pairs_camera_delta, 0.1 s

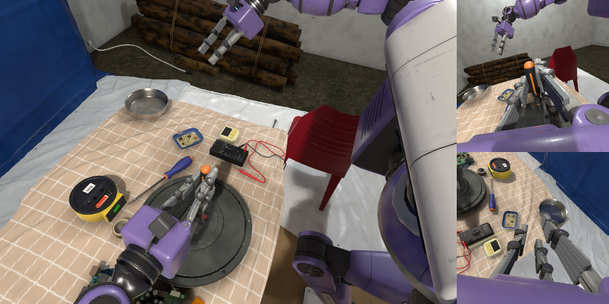R -48 -296 750, -69 66 29, -45 -70 55, 22. L -51 60 476, 44 -59 68, 89 40 -23, 18. Camera 608, 9 -65 -76

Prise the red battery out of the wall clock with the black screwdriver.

R: position x=+0 y=+0 z=+0 | L: position x=+2 y=+6 z=+3 rotation rx=+4.3 ry=+2.2 rz=-2.0 grip=-10
